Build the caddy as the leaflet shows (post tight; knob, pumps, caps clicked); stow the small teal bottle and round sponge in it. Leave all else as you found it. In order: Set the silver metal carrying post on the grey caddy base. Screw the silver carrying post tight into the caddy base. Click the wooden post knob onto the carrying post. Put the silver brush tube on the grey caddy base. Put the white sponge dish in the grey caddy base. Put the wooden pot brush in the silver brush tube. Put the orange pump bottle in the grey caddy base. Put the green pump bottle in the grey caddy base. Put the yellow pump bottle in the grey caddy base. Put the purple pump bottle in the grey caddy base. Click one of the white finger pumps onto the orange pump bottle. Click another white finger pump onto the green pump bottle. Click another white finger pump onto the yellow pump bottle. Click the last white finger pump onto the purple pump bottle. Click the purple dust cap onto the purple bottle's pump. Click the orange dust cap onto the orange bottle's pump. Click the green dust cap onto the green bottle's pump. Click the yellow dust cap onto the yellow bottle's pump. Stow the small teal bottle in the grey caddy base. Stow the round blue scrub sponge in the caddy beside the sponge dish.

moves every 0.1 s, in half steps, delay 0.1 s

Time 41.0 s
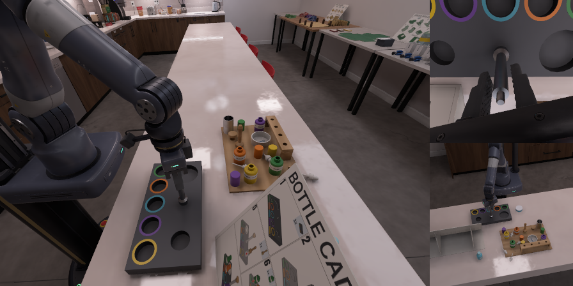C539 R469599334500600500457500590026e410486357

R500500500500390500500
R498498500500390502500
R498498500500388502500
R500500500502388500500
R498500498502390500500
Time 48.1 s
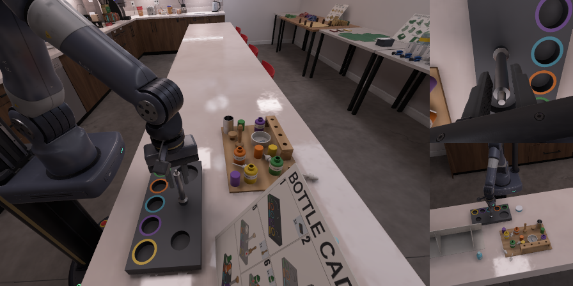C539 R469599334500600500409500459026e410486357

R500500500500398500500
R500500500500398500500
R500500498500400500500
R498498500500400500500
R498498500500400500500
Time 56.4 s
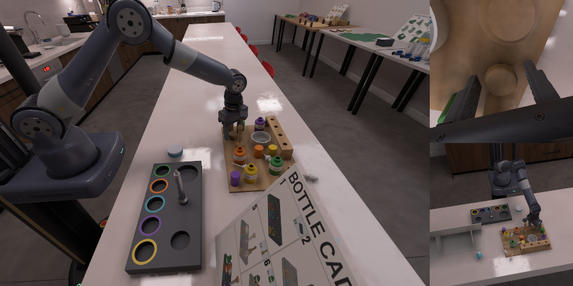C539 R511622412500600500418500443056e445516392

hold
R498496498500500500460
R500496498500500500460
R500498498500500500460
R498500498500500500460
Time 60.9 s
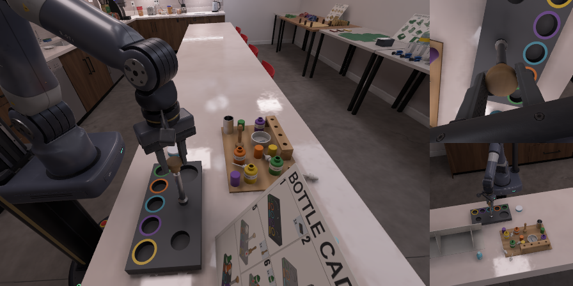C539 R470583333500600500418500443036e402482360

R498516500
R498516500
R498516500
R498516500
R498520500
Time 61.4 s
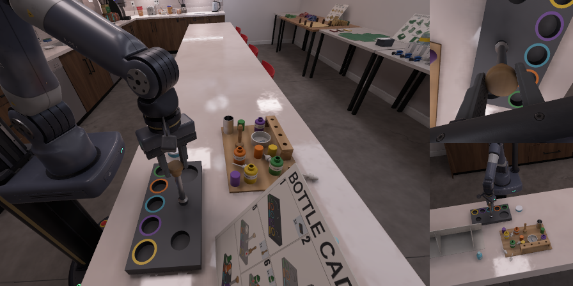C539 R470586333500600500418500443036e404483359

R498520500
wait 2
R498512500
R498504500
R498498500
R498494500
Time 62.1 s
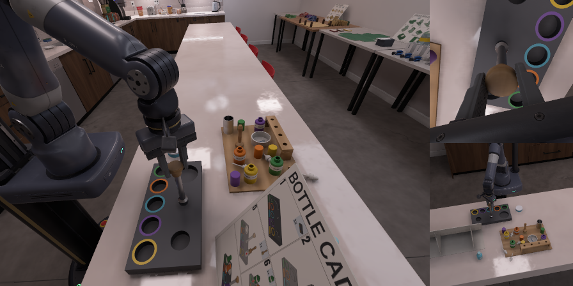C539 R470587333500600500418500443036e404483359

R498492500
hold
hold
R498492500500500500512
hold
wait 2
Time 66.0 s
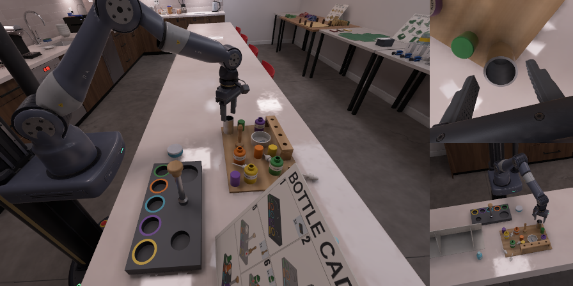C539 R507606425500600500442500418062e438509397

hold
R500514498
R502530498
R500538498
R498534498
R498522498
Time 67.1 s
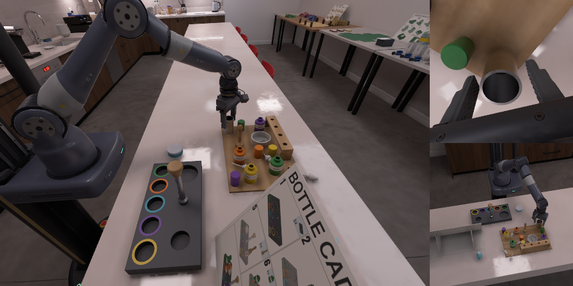C539 R508615425500600500442500418057e441513398

R498498498500500500460
R498498498500500500460
R498498498500500500490
R498494498500500500490
R497470496500500500490
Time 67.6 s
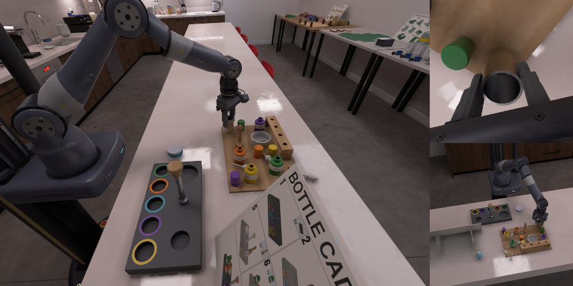C539 R508615425500600500442499418043e441513398

R499444492
R494430467
R487434439
R483454414
R480482400
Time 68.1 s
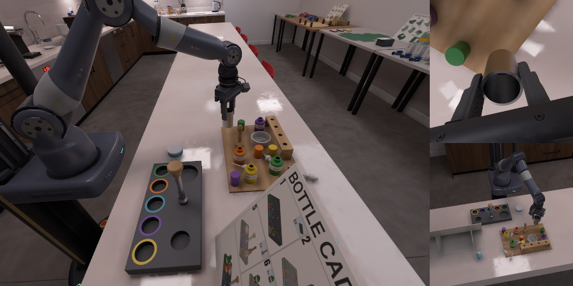C539 R506600416500600500442500418043e436506393

R479496394
R479498394
R479496392
R479498392500500500500
R479498394
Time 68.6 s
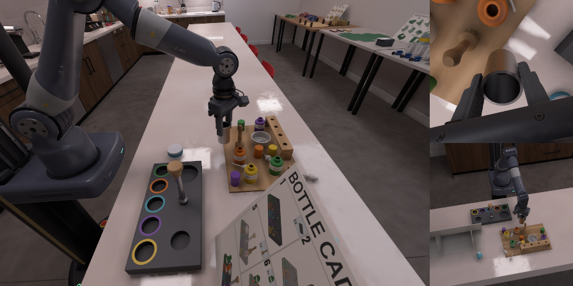C539 R501600388500600500442500418043e430498380

R477498394
R477498394
R477498394
R473498395
R471498395
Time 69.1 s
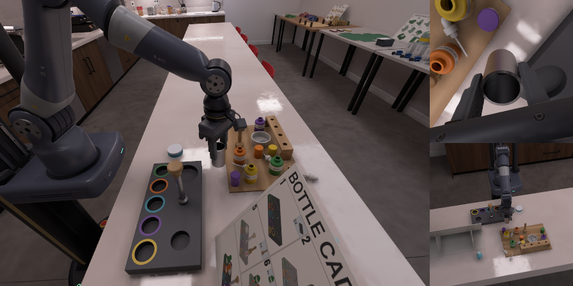C539 R495600359500600500442500418043e426494367

R470498398
R466498398
R460498402
R456498404
R452498405
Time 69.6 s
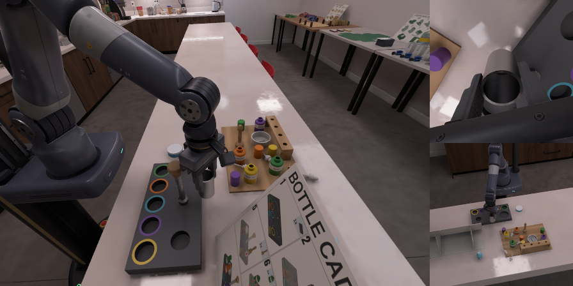C539 R486600331500600500442500418043e422493355

R447500408
R444502413
R445508422
R460526446
R477542474
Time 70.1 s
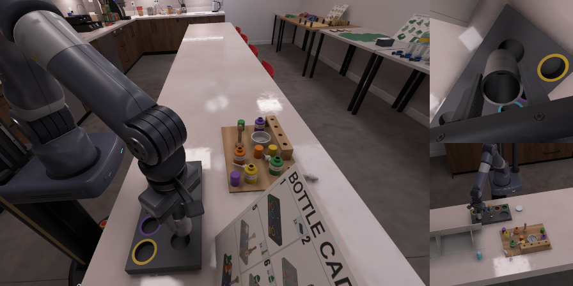C539 R472601308500600500442500418043e416492345

R490532492
R498510498
hold
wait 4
R500500502
hold
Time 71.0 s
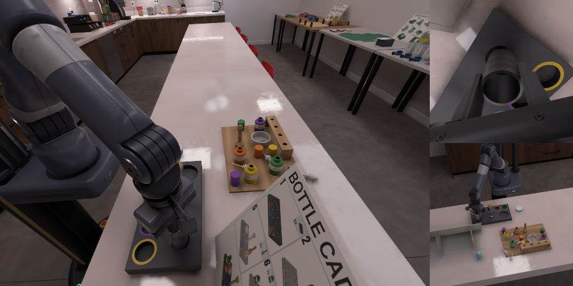C539 R471607306500600500442500418043e418494342

hold
hold
R498502502
R500506502
R500512502
R498518500
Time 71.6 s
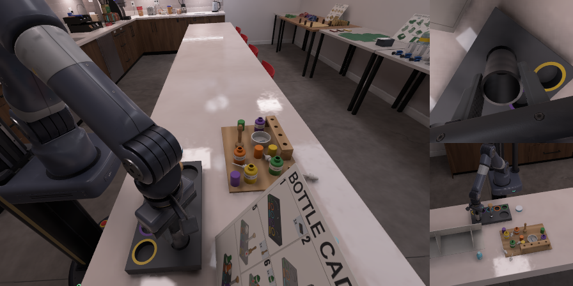C539 R471608306500600500442500418043e418494342

R496524501
R498524500
R498516500
R498508500
R498504500
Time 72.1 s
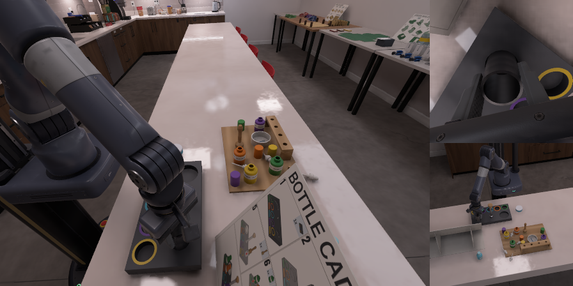C539 R471613306500600500442500418043e421496340

R500502500500500500511
hold
hold
R498500502
hold
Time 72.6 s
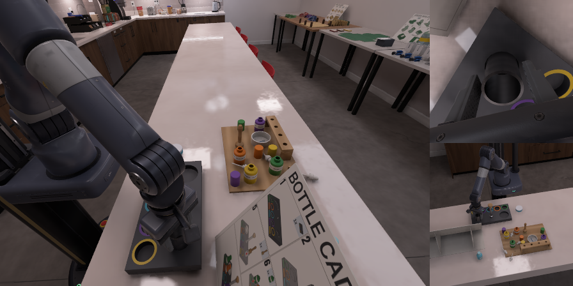C539 R471614306500600500442500418054e421497340

hold
hold
R498472500
R500446502
R511436516500498500500
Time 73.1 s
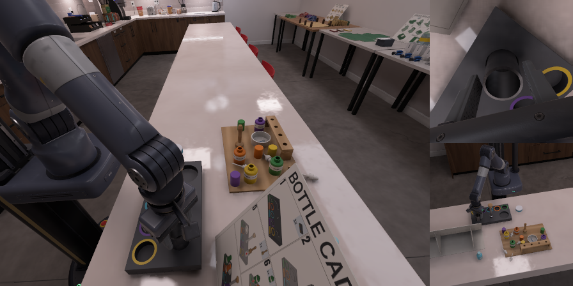C539 R471610307500600500442500418054e420496341

R525444536500498500534
R544466563500496500500
R556490584
R561504591500496500500
R563504592500494500500
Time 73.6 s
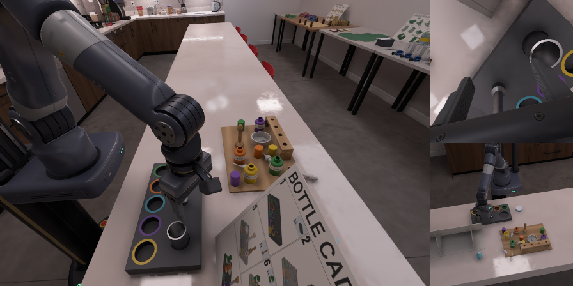C539 R481601322500600500444499417078e419492349

R563504590502494500500
R563504590502496498500
R561504593502496498500
R561504591500496500500
R561504591500496500500
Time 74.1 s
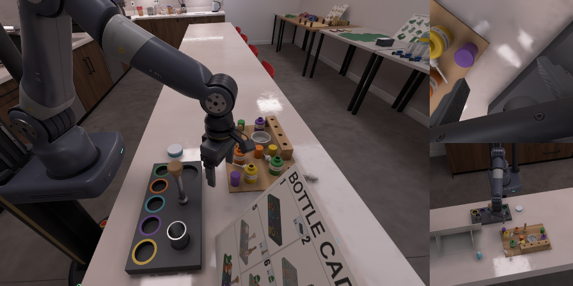C539 R499602347500600500448500414088e429497359

R563504592502494498500
R563504592502494498500
R561504591500496500500
R561504593500496500500
R563504592502494500500
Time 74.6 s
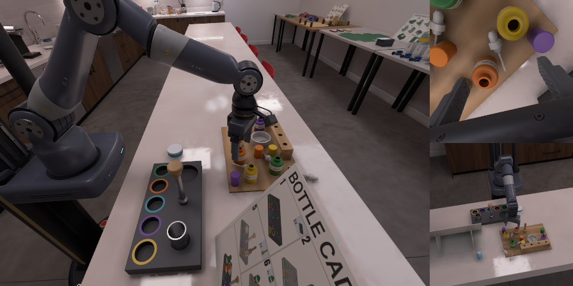C539 R516604372499600499452499412088e440506371

R563504588502494498500
R563504590
R561504591500496498500
R558506585500496500500
R544520565502496500500
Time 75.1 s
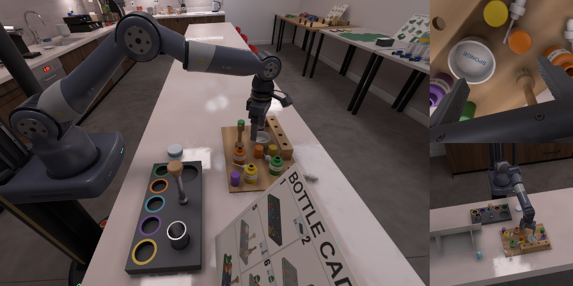C539 R533605397500600499456499410088e452523383

R528532544
R514522520
hold
hold
hold
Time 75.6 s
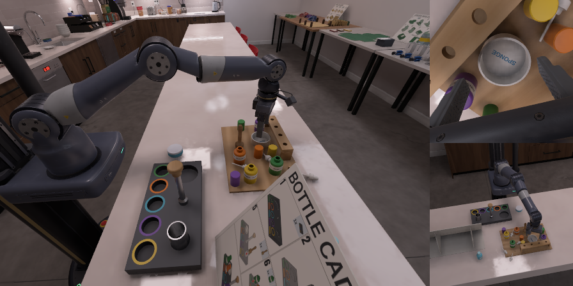C539 R539610405500600500457500410088e458537389

hold
hold
R497498496
hold
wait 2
R497516494
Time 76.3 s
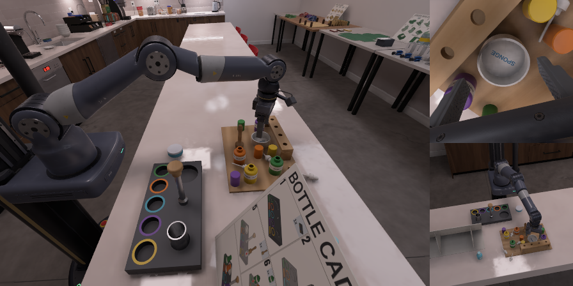C539 R539610405500600500457500410088e457537389

R495534493
R495542495
R497538496
R498526498
R498510498
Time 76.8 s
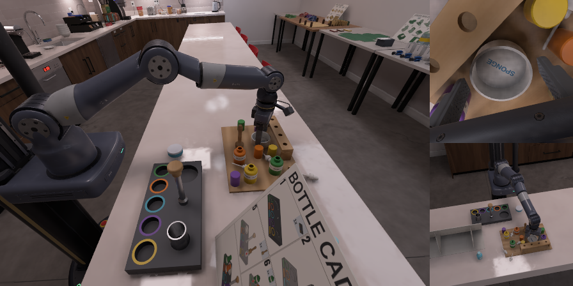C539 R539619404500600500457500410088e458539388

hold
R498500498
R498500498500500500460
R498498498500500500460
R498498498500500500460
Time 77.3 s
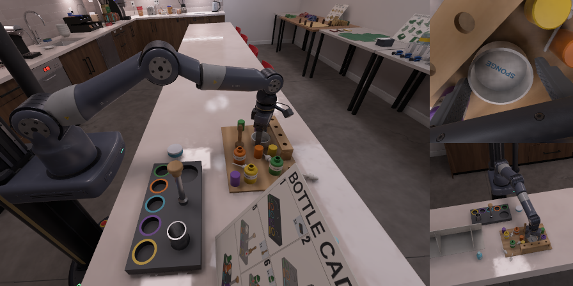C539 R539620404500600500457500410078e459540388

R498498498500500500460
R498498500500500500490
R498498500500500500490
R498484498500500500490
R500460498
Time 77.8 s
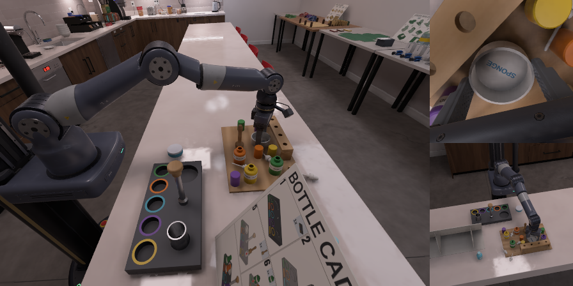C539 R539620404499600500457500410075e459540388

R500438498
R498428498
R497422494
R495416485500498500500
R489428459
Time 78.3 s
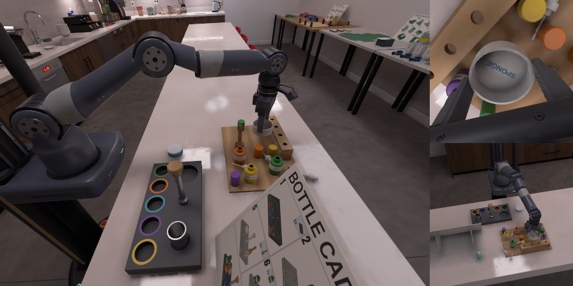C539 R538602403500600500457500410075e456534388

R479460427500496500500
R465484405500496500500
R449494406500496500500
R434496416500494500500
R422496429500492500500
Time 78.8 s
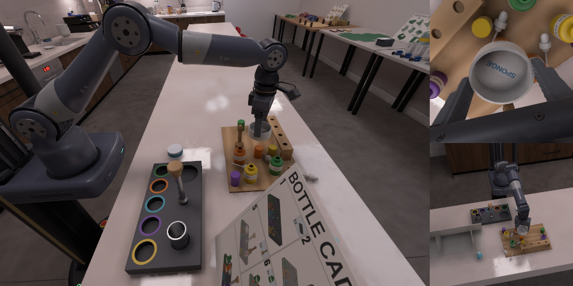C539 R530595383500600500461500408075e449518378

R412496439500494500500
R405496448500494500500
R401498457498494502500
R398498465498494502500
R397498472500494502500
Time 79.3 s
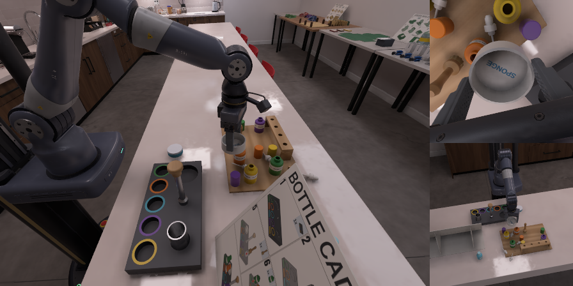C539 R505595369500600500467500406075e432499371

R394496476500494500500
R396502478500494500500
R396510478500494502500
R407528480500494502500
R422552484
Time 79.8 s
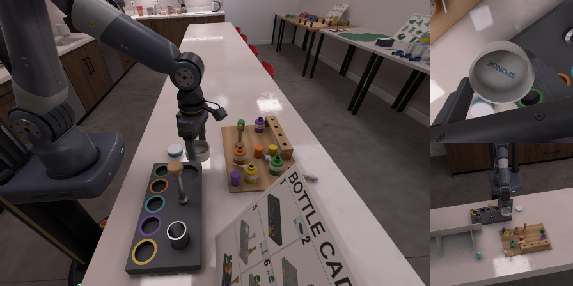C539 R478596362500600500472500404075e413486368

R445566489
R472566493500498500500
R489552496
R496524499
hold
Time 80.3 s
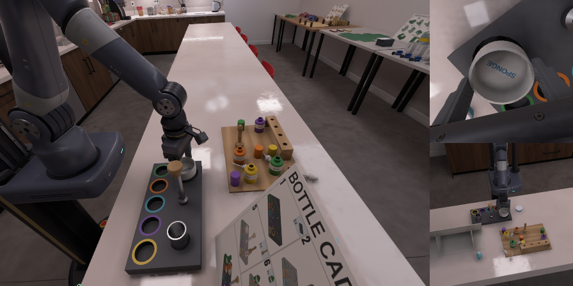C539 R468612360500600500474500403075e415487366

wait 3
R500498500
hold
R500500502
hold
hold
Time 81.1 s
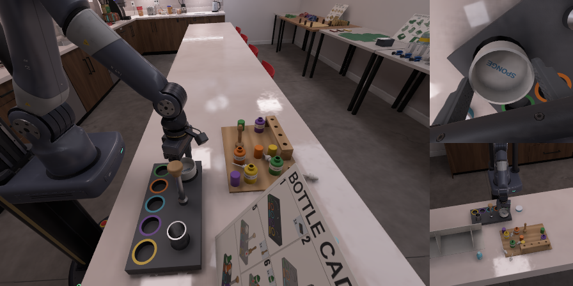C539 R468612361500600500474500403075e416488366

hold
R502502498
R504506497
R502514500
R498520500
R498522500
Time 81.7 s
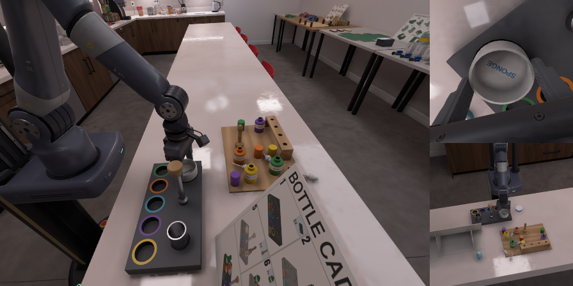C539 R469614360500600500474500403075e418489366

R500522498
R498518498
R498510500
R498504500
R498502500500500500511
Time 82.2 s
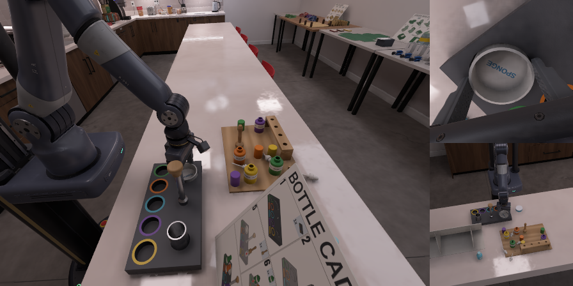C539 R469619360500600500474500403075e422491366

hold
hold
hold
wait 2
R500472498
R504446501500500500460
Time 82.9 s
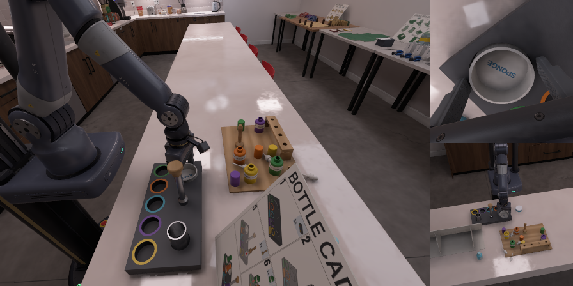C539 R469619360500600500474500403086e422491366

R526434518500500500460
R551436538500500500460
R570450550500500500463
R581460557
R584468558
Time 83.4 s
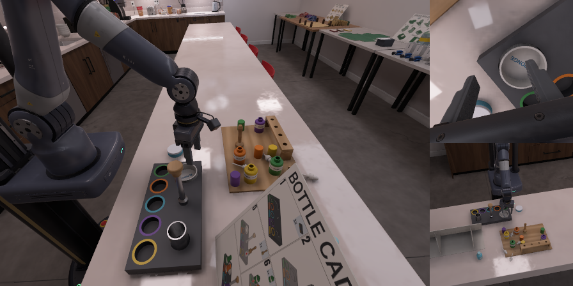C539 R478604367500600500474500403056e417488370

R584468558
R584468558500500500500
R584466558
R582468559
R579472557
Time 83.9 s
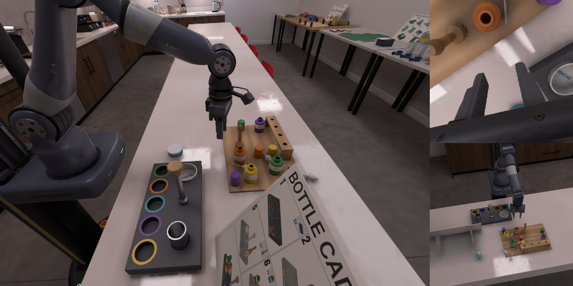C539 R501595383499600500474500403037e428496377

R561492544
R544512531
R521514515
hold
hold
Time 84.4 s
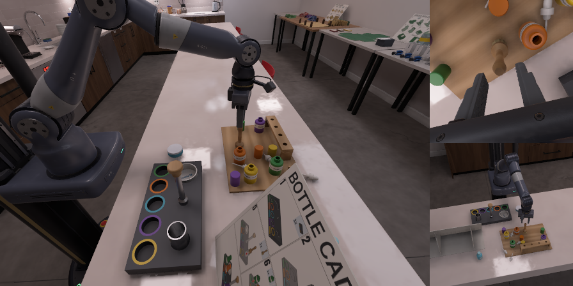C539 R516594394499600500474500403037e439505382

R498498498
hold
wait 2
R497496496
hold
R498498498
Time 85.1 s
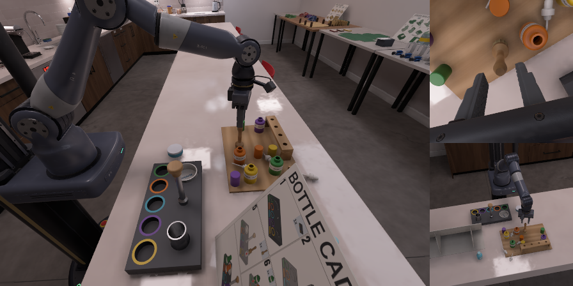C539 R516594394500600500474500403037e438505382

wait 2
R496516501
R496536503
R496546503
R498540500
R498524498
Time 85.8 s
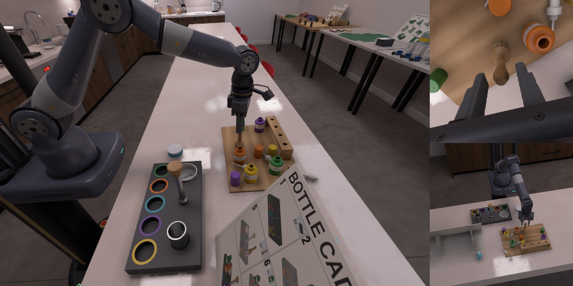C539 R516602395500600500474500403037e440507382

R498510498
hold
hold
R498498498500500500463
hold
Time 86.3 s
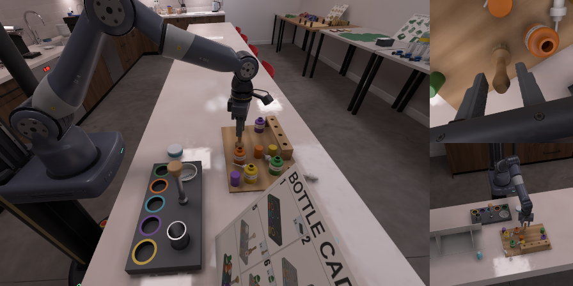C539 R516604395500600500474500403037e441508383

hold
hold
hold
hold
R498494498
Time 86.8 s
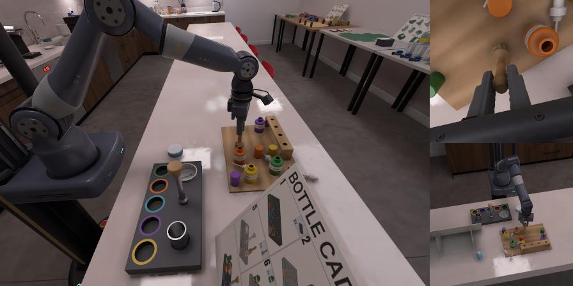C539 R516604395500600500474500403017e441509383

R498472498
R497444496
R491422483500502500500
R484412466
R469428442500504500500
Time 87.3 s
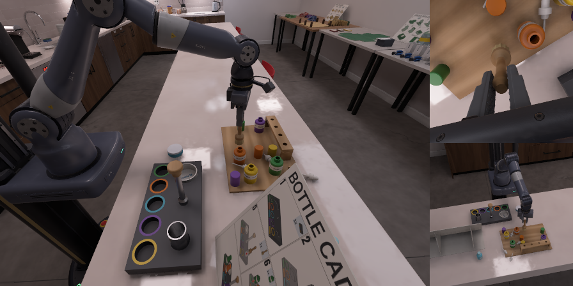C539 R515591392500600500473500404017e438504381

R460448422500504500500
R454470411500504500500
R451486405500506500500
R450494403500506500500
R451494405500506502500
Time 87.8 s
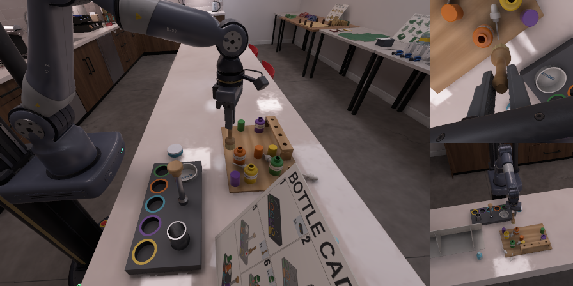C539 R504582370500600500469501405017e426494372

R451494405498506502500
R451494405498504500500
R451494405500504500500
R451494407500506500500
R451494405498506500500
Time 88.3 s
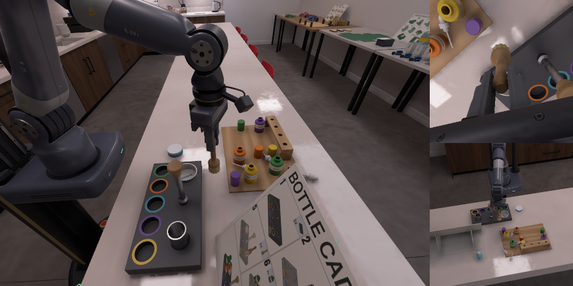C539 R491581345500600501465501406017e417488362

R451494405498506500500
R451494407500506500500
R451494407500506500500
R451496405
R454500413498504500500
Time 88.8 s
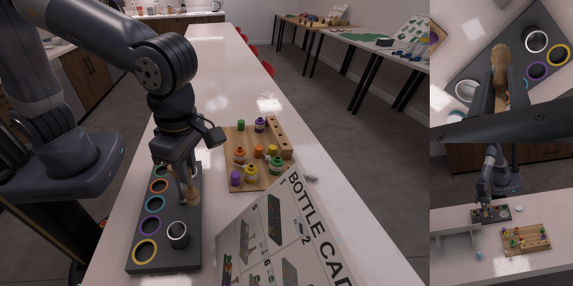C539 R478579319500600501460501408017e410486354

R464514433498504500500
R476526458
R488520480
R497506492500502500500
hold
